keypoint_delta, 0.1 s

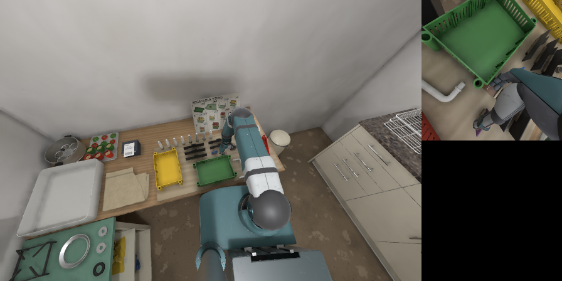R 145 1019 547, 58 80 15, -77 60 -20, 83, tips 15 -2 124, 24 96 125, 6 96 125. Base. Head -4 58. Camera 1080, 0 84 54, 100 0 0

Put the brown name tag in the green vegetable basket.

R500506500503498501496503499t500501500i500500500m500500500 B500500500
